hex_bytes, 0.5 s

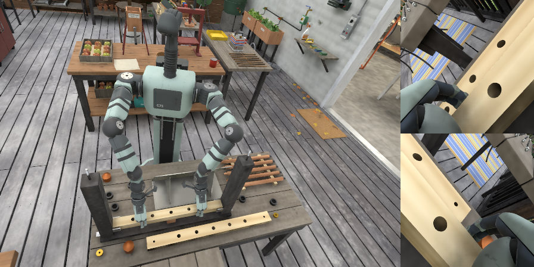R -130 1091 493, -3 99 11, 26 11 -96, 44, tips 14 10 105, 20 67 106, 6 66 105, -8 36 47. L 147 1092 567, -3 99 11, -27 -11 96, 44, tips 14 -9 104, 20 -66 106, 6 -66 105, -8 -36 47. Base. Camera 1814, 10 68 73, 99 -15 0

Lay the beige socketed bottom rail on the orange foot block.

7FB7DD6F38008008004987F47928018028698058018738028007F383480481075480080080048A80186F80280278A80580278C80280080D834800800800
